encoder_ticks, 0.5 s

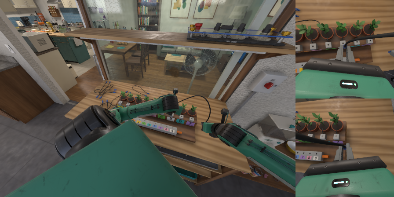R joints 75 20 -95 105 39 -54 55, 587 102 154, 49 49 -72, 71 -71 0, 11. L joints 20 40 -27 135 18 -109 57, 503 289 177, 54 21 -82, 32 -95 -3, 11. Torso joints 767. Base. Head 51 43. Camera 107 65 683, 46 56 -69, 78 -63 0
2906,2273,966,3241,2494,1439,2675,11,2276,2499,1745,3586,2255,808,2701,11,767,0,0,2048,2627,2540

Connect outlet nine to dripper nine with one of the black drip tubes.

2906,2273,966,3242,2493,1438,2676,0,2235,2502,1763,3516,2243,892,2711,0,767,0,0,2048,2626,2540
